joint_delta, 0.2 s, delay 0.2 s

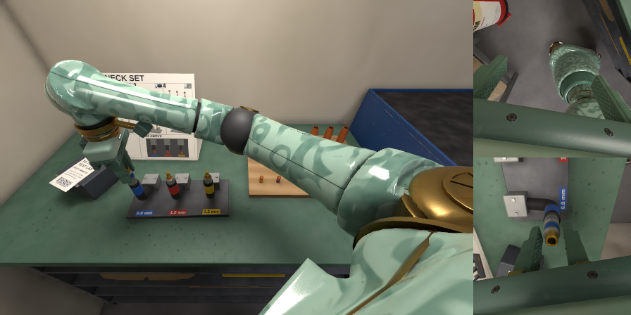R joints 85 9 -61 73 122 -141 -131, 564 -50 162, 0 0 -100, -89 46 0, 27. L joints 144 65 -109 123 158 -121 98, 383 290 298, 0 0 -100, 0 -100 0, 110. Torso joints 274. Base. Head -40 44. Camera 156 -53 513, 55 -46 -69, -64 -77 0

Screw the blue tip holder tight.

R475487540500497449350473 L498500500500498502499500 T501 B500500500
